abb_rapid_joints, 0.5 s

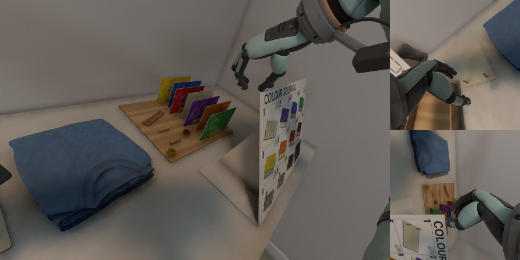R joints 39 119 36 111 145 -118 37, 470 -353 268, 11 -52 -85, 84 50 -20, 18, tips 13 25 103, 18 55 105, 3 57 105. L joints 153 56 -96 129 -119 113 -83, 468 83 87, -7 -5 -100, -82 -57 9, 62, tips 13 -2 105, 17 -77 106, 3 -77 105. Torso joints 34. Base. Head -40 15. Camera 313 -61 351, 54 -62 -57, -57 -77 29
T_ROB_R: MoveAbsJ [39.1,119.0,35.7,111.3,144.7,-117.9,37.3], vmax, fine, tool0;
T_ROB_R: g_MoveTo 17.9;
T_ROB_R: Set_thumb [12.9,25.3,103.2];
T_ROB_R: Set_index [17.8,54.8,104.5];
T_ROB_R: Set_middle [3.5,56.7,104.7];
T_ROB_L: MoveAbsJ [153.2,56.4,-96.3,129.3,-119.2,112.9,-83.0], vmax, fine, tool0;
T_ROB_L: g_MoveTo 62.0;
T_ROB_L: Set_thumb [12.8,-2.0,104.7];
T_ROB_L: Set_index [17.3,-76.7,105.5];
T_ROB_L: Set_middle [3.1,-76.5,105.1];
Set_torso [34.4];
Set_base [0.0,0.0,0.0];
Set_head [-40.1,15.0];

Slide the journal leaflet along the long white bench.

T_ROB_R: MoveAbsJ [39.0,136.0,23.5,127.3,152.3,-119.6,57.1], vmax, fine, tool0;
T_ROB_R: g_MoveTo 26.0;
T_ROB_R: Set_thumb [12.9,20.0,103.9];
T_ROB_R: Set_index [17.7,58.1,105.1];
T_ROB_R: Set_middle [3.5,58.1,105.0];
T_ROB_L: MoveAbsJ [153.2,56.3,-96.3,129.2,-119.2,112.8,-83.0], vmax, fine, tool0;
T_ROB_L: g_MoveTo 61.7;
T_ROB_L: Set_thumb [12.9,-2.4,104.7];
T_ROB_L: Set_index [17.2,-76.5,105.5];
T_ROB_L: Set_middle [3.1,-76.7,105.1];
Set_head [-40.0,15.0];
